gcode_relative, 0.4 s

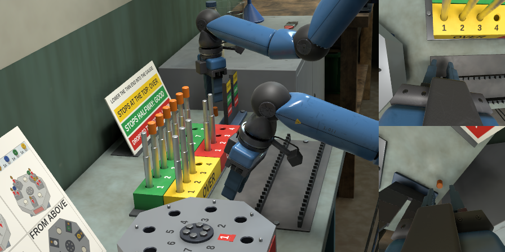R 564 -421 56, 0 0 -100, 61 -80 0, 38. L 419 174 63, 39 -12 -91, -30 -95 0, 28. Base. Camera 219 1328 681, 22 -90 -37, -98 -21 -8

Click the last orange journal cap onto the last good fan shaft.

T1 G91 G1 X-0.4 Y1.4 Z-5.6 A0.0 B0.0 C-0.2 S37.9
